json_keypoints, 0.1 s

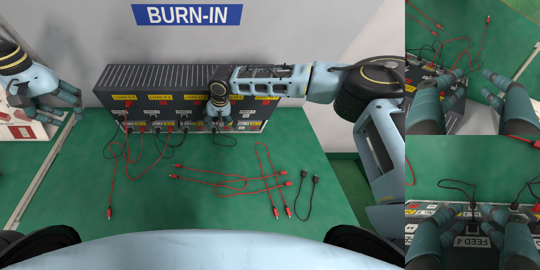R 518 -56 152, 12 -1 -99, -5 100 -1, 30, tips 19 -23 131, 19 23 131, -19 23 131, -19 -23 131. L 389 351 347, 0 0 -100, -42 91 0, 29, tips 19 23 131, 19 -23 131, -19 -22 131, -19 23 131. Base. Head 0 57. Camera 125 2 651, 55 0 -84, 0 -100 0
{"right": {"points": [503.1, -55.3, 271.1, 519.0, -80.9, 152.3, 516.6, -31.2, 151.7], "thumb": [18.9, -23.1, 131.0], "index": [18.6, 22.9, 131.1], "middle": [-18.6, 23.0, 131.1], "ring": [-18.6, -23.2, 130.9]}, "left": {"points": [389.5, 351.4, 467.1, 378.7, 373.2, 347.1, 399.3, 328.7, 347.2], "thumb": [18.7, 22.6, 131.1], "index": [18.6, -22.6, 130.9], "middle": [-18.6, -22.3, 131.1], "ring": [-18.6, 22.6, 131.3]}, "base": [0.0, 0.0, 0.000], "head": [-0.001, 0.988]}

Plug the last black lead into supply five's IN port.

{"right": {"points": [470.3, -60.2, 296.6, 486.1, -85.6, 177.8, 483.7, -36.4, 177.2], "thumb": [18.9, -22.8, 130.9], "index": [18.6, 22.5, 130.6], "middle": [-18.6, 22.7, 131.0], "ring": [-18.6, -23.0, 130.8]}, "left": {"points": [389.3, 351.1, 467.2, 378.6, 373.1, 347.2, 399.3, 328.6, 347.2], "index": [18.6, -23.0, 130.7], "middle": [-18.6, -22.4, 131.1], "ring": [-18.6, 22.7, 131.2]}, "base": [0.1, 0.0, 0.000]}
